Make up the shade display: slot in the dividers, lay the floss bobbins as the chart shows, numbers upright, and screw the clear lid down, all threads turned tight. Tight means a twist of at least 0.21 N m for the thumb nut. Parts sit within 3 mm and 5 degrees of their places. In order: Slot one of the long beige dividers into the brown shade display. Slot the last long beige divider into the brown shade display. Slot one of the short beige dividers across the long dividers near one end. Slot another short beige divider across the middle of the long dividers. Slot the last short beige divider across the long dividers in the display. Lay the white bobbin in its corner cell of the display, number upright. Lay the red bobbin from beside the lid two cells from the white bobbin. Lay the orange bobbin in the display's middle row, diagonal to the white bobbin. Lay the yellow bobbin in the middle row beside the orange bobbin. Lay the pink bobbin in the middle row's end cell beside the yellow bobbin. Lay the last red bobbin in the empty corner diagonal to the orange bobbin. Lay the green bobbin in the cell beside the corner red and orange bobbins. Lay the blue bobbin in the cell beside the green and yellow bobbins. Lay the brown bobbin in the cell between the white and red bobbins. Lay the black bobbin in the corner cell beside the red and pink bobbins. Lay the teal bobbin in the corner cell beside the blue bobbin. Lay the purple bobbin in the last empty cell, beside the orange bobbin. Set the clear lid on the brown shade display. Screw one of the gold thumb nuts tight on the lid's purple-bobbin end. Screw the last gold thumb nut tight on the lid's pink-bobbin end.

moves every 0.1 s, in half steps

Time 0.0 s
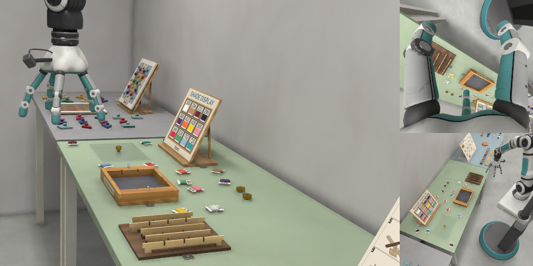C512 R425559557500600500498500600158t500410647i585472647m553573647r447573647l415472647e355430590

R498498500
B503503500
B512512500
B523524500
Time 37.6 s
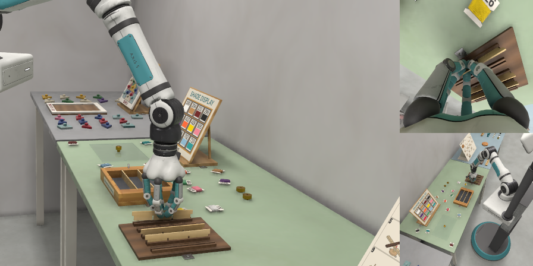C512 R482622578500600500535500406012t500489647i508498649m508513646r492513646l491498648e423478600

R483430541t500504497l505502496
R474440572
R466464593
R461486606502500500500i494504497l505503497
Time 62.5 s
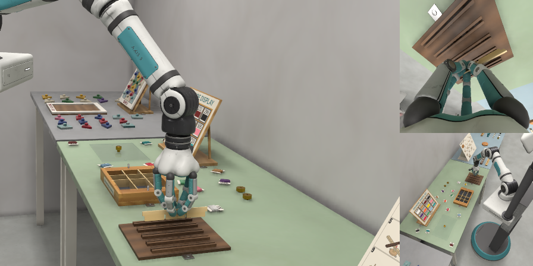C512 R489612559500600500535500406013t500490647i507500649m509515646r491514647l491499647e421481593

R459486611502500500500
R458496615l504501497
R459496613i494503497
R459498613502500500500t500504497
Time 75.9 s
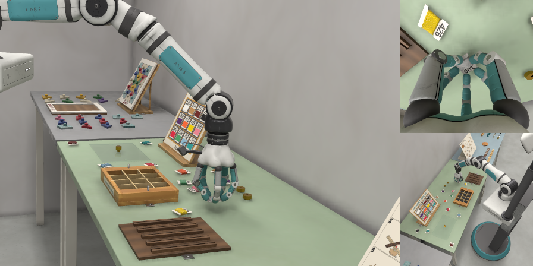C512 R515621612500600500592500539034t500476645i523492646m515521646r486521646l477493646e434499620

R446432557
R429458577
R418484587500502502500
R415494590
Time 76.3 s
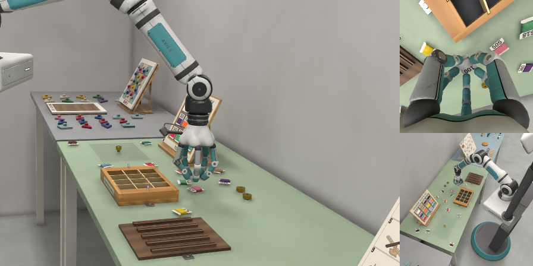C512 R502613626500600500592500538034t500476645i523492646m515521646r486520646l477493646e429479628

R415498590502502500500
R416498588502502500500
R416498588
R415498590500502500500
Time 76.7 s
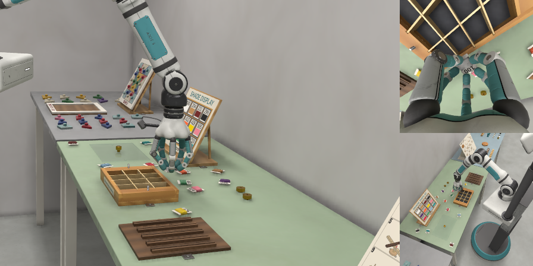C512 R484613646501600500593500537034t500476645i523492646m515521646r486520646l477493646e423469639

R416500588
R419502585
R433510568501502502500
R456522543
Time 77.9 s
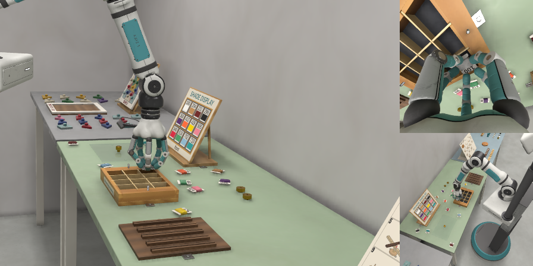C512 R466619667500600500594500535034t500476645i523492646m515521646r486520646l477493646e419466652

R500512498
R499506498
hold
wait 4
R500500498
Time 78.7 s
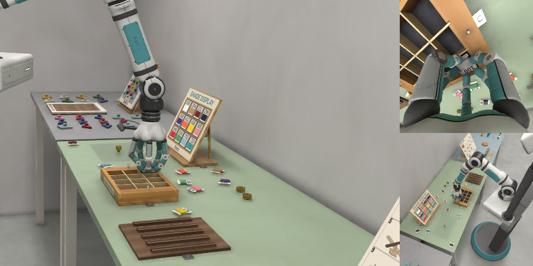C512 R466621667500600500593500536034t500476645i523492646m515521646r486520646l477493646e420468652

hold
hold
hold
Rt500501500i497502499m499498499r502498499l504501499
Rt500501500i499500500m499500500r500499500l501500500
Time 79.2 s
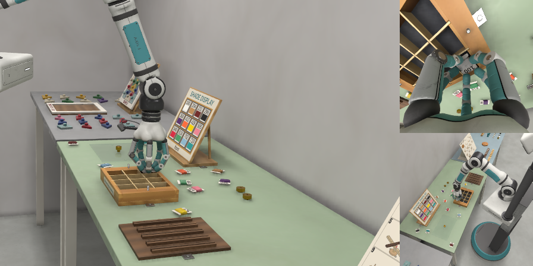C512 R466621667500600500593500536034t500476645i523492646m515521646r485521646l477492647e420468652

Rt500499500i501500500m500501500r500501500l499500500
Rm501501500r499501500
Rt500498500i502500500r499501500l499500499
Rt500498500i502499500m502502500r499502500l499499500
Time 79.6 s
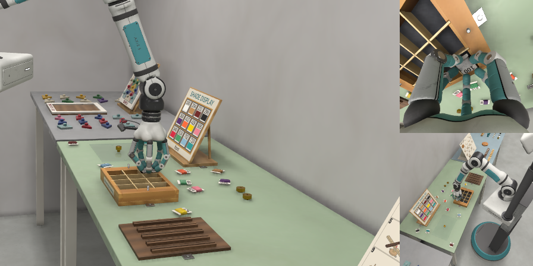C512 R466621667500600500593500536036t500475645i523492646m515522646r485521646l475492646e420468652

Rt500495500i505498500m503504500r497504500l496498500
Ri506498500m502503500r496505500
R497498497t500498500i506498501m501501500
Rr497503500l497499500
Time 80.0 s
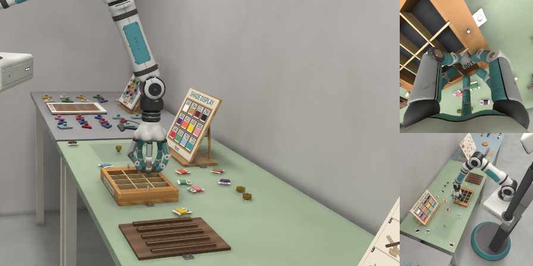C512 R466621667500600500593500536045t500471645i528490646m518525646r482526646l472491646e420468652

Ri503499501r499501500l499500500
Rr501499500
hold
hold
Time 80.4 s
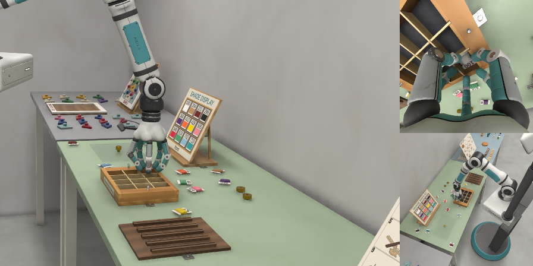C512 R466621667500600500593500536044t500471645i529490646m517525645r482525646l472491646e420468652

Rl501500500
Ri501500501
Ri502500501m500501500l499500500
R496484501500502498500t500497501i506498501m502502501r498502501l496499500
R492462508t500496501i507498501m502503501
R468460537500510500500t500496501i503499500r498502501l496499500
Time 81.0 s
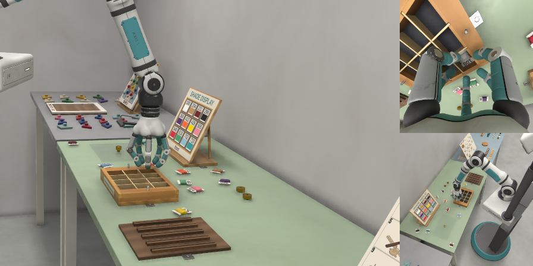C512 R466617668500600500594500535048t500469646i533489647m519526646r481526646l469490646e418465652

R439476571500522500500t500497500m502502500
R420490595500530500500t500498501i498501500m501501500r499501500
R416496603500536500500
R416498603502542500500
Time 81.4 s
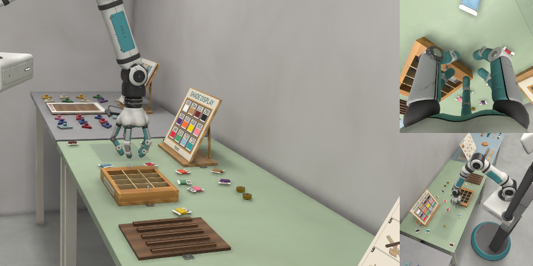C512 R449614689501600499599499511052t500466647i533489647m520528646r480528647l467489646e410461664

R414498602502546500500
R414498602502550500500
R414500602502552500500
R416500603502554500500
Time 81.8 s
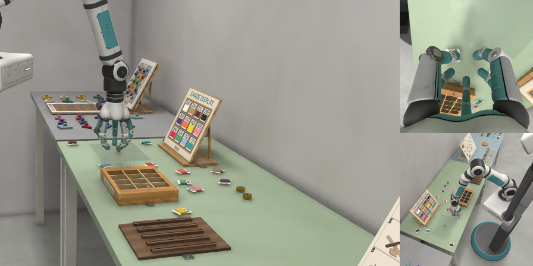C512 R430614712501600499597499474053t500466647i533489647m520528646r480528647l467489646e399460678

R416498603502556500500
R416498603501556502500
R414498602501554502500
R416498603502552500500
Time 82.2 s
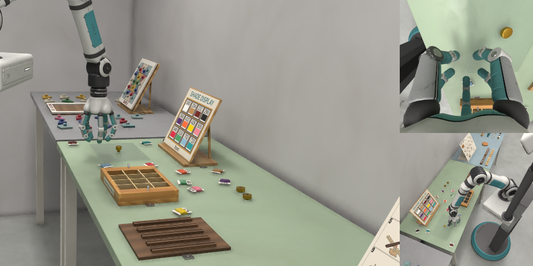C512 R415614732500600499582500442053t500466647i533489647m520528646r480528647l467489646e387462690

R416498603502552500500
R416498603502550500500
R415498600502546500500
R417500601502540500500
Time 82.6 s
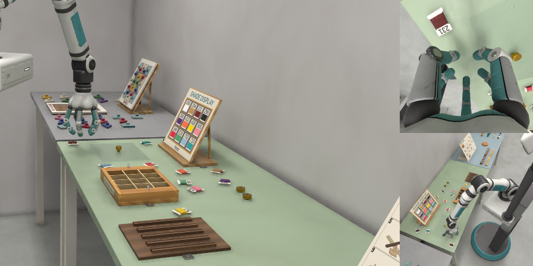C512 R395614757500600500552499415053t500466647i533489647m520528646r480528647l467489646e375468700

R419506599500536500500
R435516578500528500500
R456526551502518500500
R480522524
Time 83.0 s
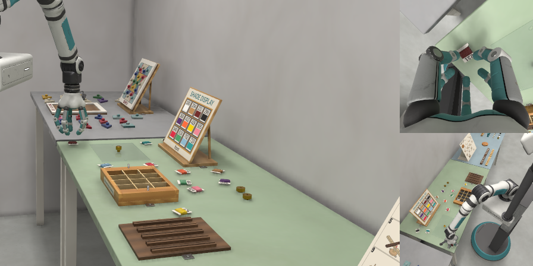C512 R382619773501600499536499407053t500466647i533489647m520528646r480528647l467489646e367477708

R494508507502502500500
hold
hold
hold
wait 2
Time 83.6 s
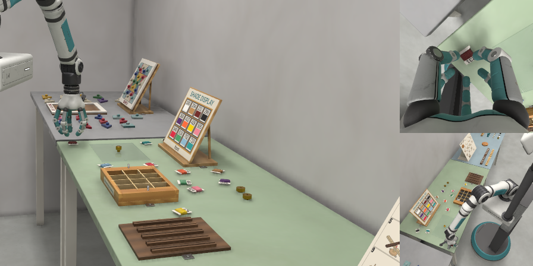C512 R382619773500600500536500407053t500466647i533489647m520528646r480528647l467489646e366478709

R500498498
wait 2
R504518499
R508538500
R507544498
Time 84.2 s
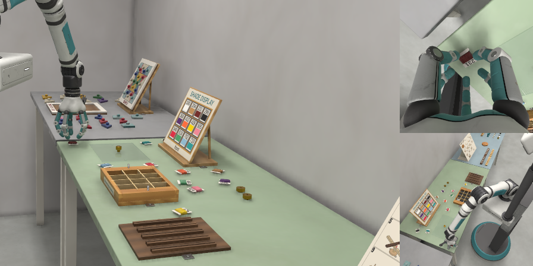C512 R383623773500600500536500407053t500466647i533489647m520528646r480528647l467489646e367482710

R502534499
R500520498
R500510498
R500502498
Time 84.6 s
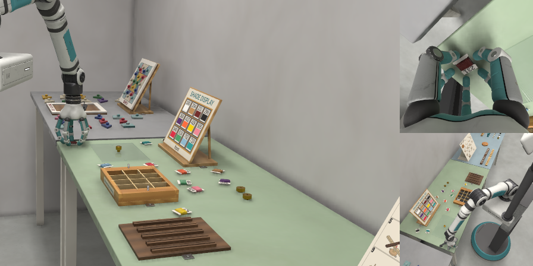C512 R384629773500600500536500407053t500466647i533489647m520528646r480528647l467489646e368486711

hold
hold
hold
Rt500504500i496501499m499498500r502497500l503501500
Rt500505500i494502499m498497500r503496500l504501500
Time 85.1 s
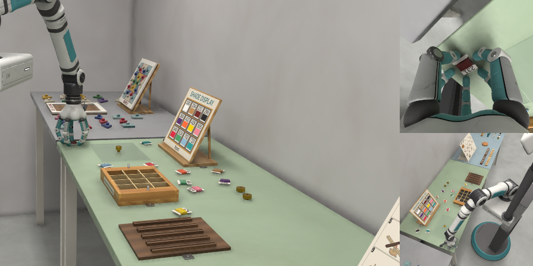C512 R384629773500600500536500407050t500468647i531490647m520527646r480527647l468490646e368486711

Rt500505500m498497500r503496500l504501500
Rt500505500i496502500m498497500r503496500l504501500
Rt500505500i496501500m498497500r503496500l504501500
Rt500500499i496501500m498496500r500500499l504502500
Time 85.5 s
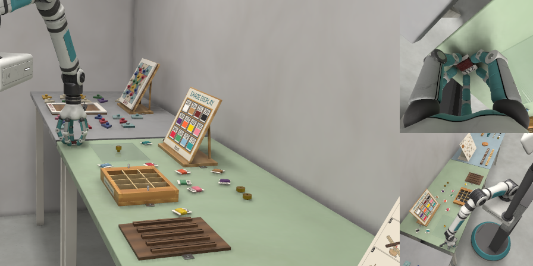C512 R384629773500600500536500407042t500472647i526492646m517524647r483524647l473491646e368486711

Rt500499499i496501500m501500500r500500499l504502500
Ri496501500m500501500l504502500
Ri501500500l505501500
Rt500501500i499501500m499499500l501500500
Rt500504499i494502497m496494498r503495498l505501497
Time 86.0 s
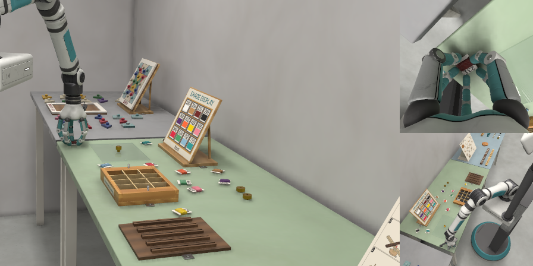C512 R384629773500600500536500407043t500471646i524492647m517524647r483524646l476493647e368486711

Rt500505498i491503496m495493497r505493497l507502496
hold
Rm498495498r502496499
Ri493502497
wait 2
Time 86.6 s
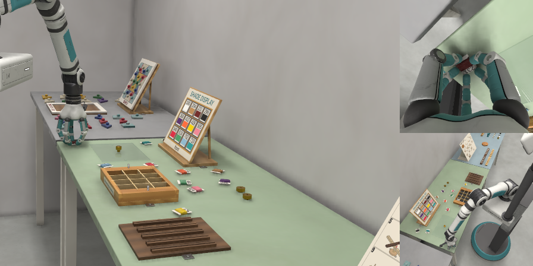C512 R384629773500600500536500407037t500473646i523493646m515522646r485522646l477493646e368486711

R499474498
R504448493500496500500l507501497
R522426469500488500500m498495498r502496498l506502497
R543426437500482500500
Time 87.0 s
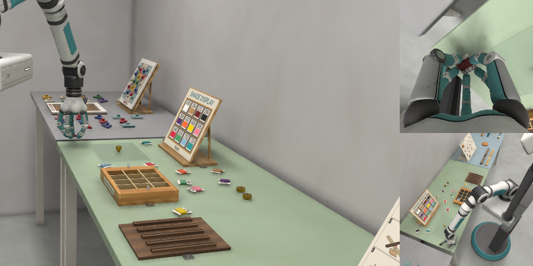C512 R385622772500600500538500408037t500474645i523493646m515521646r485521646l477493646e368478708

R560448410500474500500
R572478394500470500500
R577494390500466500500
R577498392500464500500
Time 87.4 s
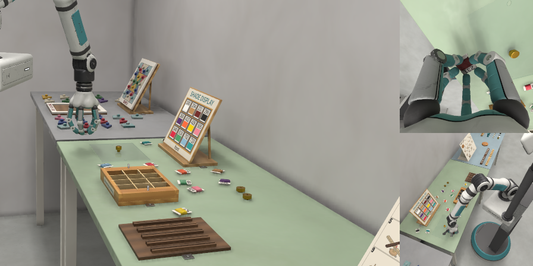C512 R398613753500600501556500417035t500475645i522492646m515521645r485521645l477492646e377465698

R575498391498460500500
R576498389498458500500
R576498389498456500500
R576498389498454500500
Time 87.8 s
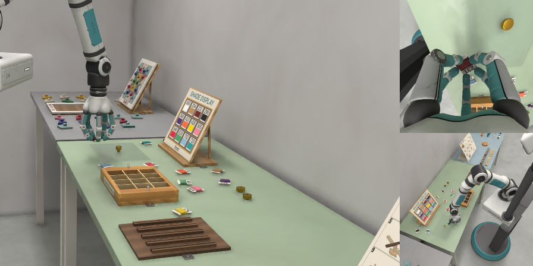C512 R417613726500600500580500440035t500475645i522492646m515521645r485521645l477492646e389460687

R575498391500454498500
R576498389500454498500
R576498389498454500500
R573498391498454500500
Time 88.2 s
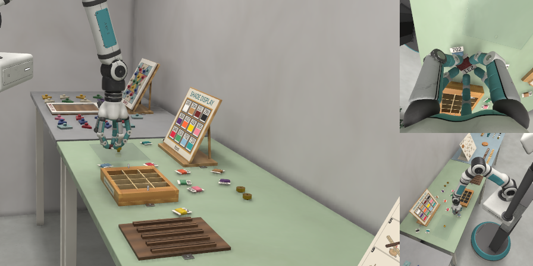C512 R434613703500600501596501471034t500475645i522493646m515520645r485520645l477493646e401458674

R575498391499454498500
R575498391499456498500
R575498391498458500500
R576498389498460500500
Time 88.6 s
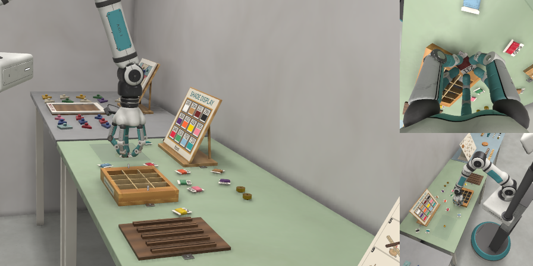C512 R450613679500600500600500503033t500475644i522493646m515520645r486520645l477493646e410458660

R576498389500464500500
R575498391500466498500
R573500393499470498500
R569504398498474500500
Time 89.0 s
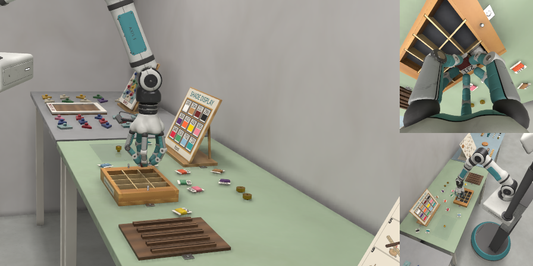C512 R464613659500600501597500525033t500475644i522493646m515520645r486520645l477493646e418461645

R550516426498484500500
R528526455498492500500
R511518482
Rt500499501i496501499m499499500r500499500l504501499
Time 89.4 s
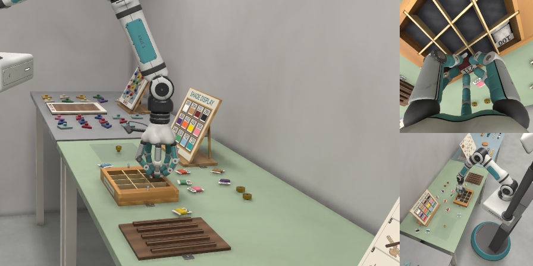C512 R474617645499600500594501535033t500475644i522493646m515520645r486520645l477493646e422467638

R498498500500500498500
hold
Ri496502498m499499499l504501498
Rt500501500i495502498m499498499r501498499l505501498
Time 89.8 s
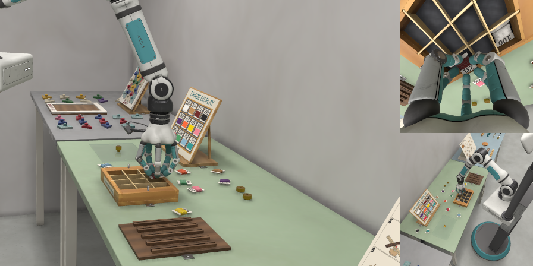C512 R474617645500600500594500535034t500474645i522493646m514520645r485520645l477493646e422467638

Rt500501499i495502497m498497498l506502497
R496498499t500502499i494502497r502497498
Rt500501499
Rt500499500i497501498m500499499r500500499l504501498
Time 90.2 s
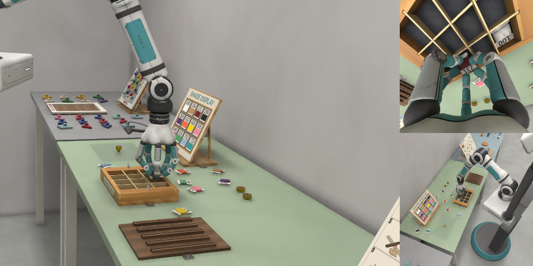C512 R474617645500600500594500535033t500476645i521493646m514520645r486520645l477493646e422467638

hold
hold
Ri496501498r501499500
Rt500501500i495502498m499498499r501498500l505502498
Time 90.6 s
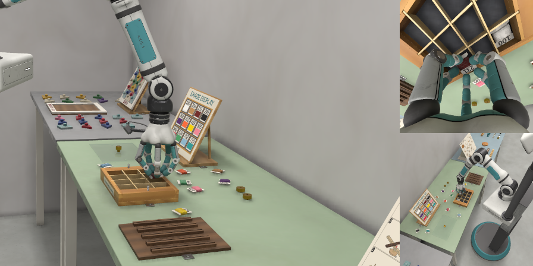C512 R474617645500600500594500535034t500475645i522493646m514520645r486520644l477493646e422467638

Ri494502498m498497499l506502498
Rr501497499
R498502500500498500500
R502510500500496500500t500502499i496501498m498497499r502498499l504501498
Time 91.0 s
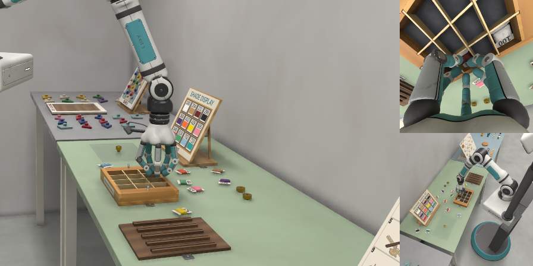C512 R474618645500600500593500536030t500476645i516495644m513518644r487518644l482494644e423467639

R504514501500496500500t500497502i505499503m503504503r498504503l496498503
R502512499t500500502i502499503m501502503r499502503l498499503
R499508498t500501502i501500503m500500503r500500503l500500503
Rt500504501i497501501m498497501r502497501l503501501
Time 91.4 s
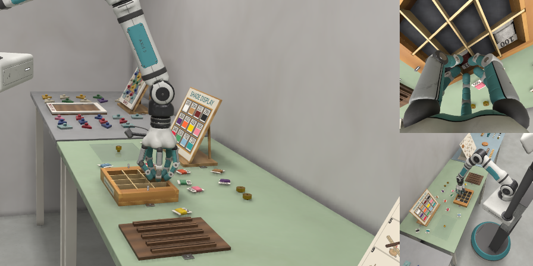C512 R475620645500600500593500538032t500476647i518494647m514519647r486519647l481494647e424470639

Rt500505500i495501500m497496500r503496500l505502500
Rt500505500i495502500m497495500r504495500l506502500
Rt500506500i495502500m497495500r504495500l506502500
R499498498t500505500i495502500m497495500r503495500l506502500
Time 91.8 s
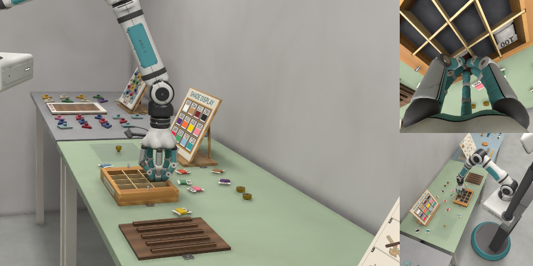C512 R475621645500600500593500538019t500483647i513496647m510514647r490514647l487496647e424470639

Rt500501500i499500500m499499500r501499500l502501500
R499490498t500496499i508497499m502504499r497503499l492498499
R498484500t500491500i512496500m505507500r495507500l488496500
R498486500t500489500i514496500m507509500r493509500l486495500
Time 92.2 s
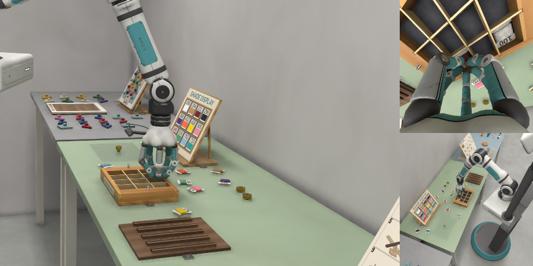C512 R475619645500600500593500538027t500478646i519494646m512517647r488517647l481494647e423469639

Rt500489500i513496500m507510500r493510500l487495500
Rt500492500i510497500m506508500r494508500l490497500
R499498498t500495500i506498500
hold
